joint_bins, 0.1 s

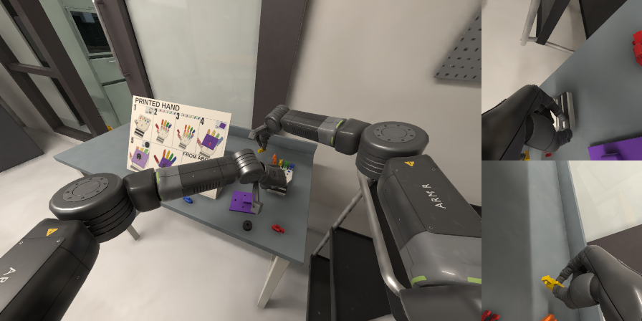R joints 107 32 -112 59 81 -46 14, 726 -282 54, 9 -27 -96, 96 29 1, 0, tips 15 40 124, 16 56 125, 7 44 69, -10 40 61, -21 40 56. L joints 92 -4 -91 76 69 -44 -19, 508 -232 26, 48 -7 -87, 12 99 -1, 6, tips 15 -32 125, 15 -62 125, 6 -44 74, -10 -40 66, -21 -40 60. Torso joints 212. Base. Head -14 32. Camera 144 -21 470, 76 -20 -62, -24 -97 3

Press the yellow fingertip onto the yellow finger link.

122 140 141 129 148 130 82 0 128 128 128 128 128 128 128 128 127 128 128 128 128 128 127 128 128 128 128 128 128 128 15 128 128 128 128 128 128 128 128 128 128 128 128 128 128 128 128 128 128 128 128 128
